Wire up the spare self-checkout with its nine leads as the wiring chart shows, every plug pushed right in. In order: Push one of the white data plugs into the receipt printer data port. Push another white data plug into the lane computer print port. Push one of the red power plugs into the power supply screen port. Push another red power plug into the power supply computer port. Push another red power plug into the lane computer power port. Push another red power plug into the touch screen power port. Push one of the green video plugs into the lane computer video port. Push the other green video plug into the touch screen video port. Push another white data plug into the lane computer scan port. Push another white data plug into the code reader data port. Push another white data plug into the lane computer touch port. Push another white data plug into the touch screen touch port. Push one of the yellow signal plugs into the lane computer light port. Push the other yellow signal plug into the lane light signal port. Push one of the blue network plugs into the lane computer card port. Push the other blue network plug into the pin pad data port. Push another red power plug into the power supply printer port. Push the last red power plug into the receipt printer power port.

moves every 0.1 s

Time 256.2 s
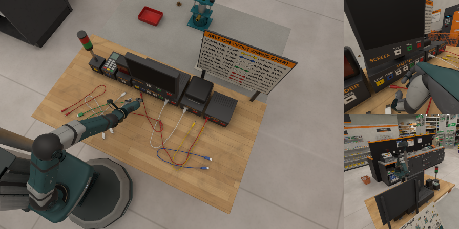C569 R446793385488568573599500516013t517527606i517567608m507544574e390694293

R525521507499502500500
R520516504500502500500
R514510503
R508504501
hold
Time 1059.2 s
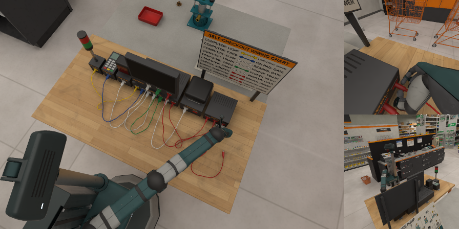C569 R575801344486577562586541469010t515529607i517565609m507544565e485742265

R502490492500501500500t502500499i500499499m500500506
R500487487m500500506
R495489483500501500500m500500505
R491490483500501500500m500500504
R492493485500501500500t500501500
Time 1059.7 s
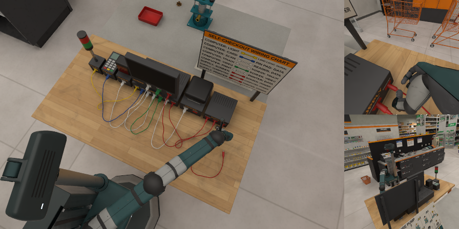C569 R573795338487577562585541467010t517529606i518565608m507544573e483729261

R496497491
hold
hold
hold
R497494494500501500500t500497500i500502500
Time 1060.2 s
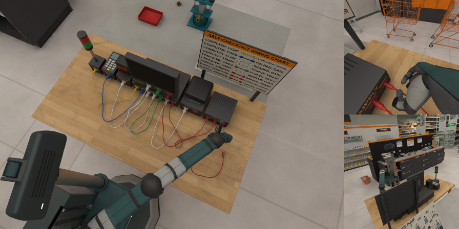C569 R572795335488577562585541467009t517530606i518565608m507544574e482725259

R495488487
R494484475501501496500t500498500
R495487464502500493500
R497495455503500488500
R499503450504500485500
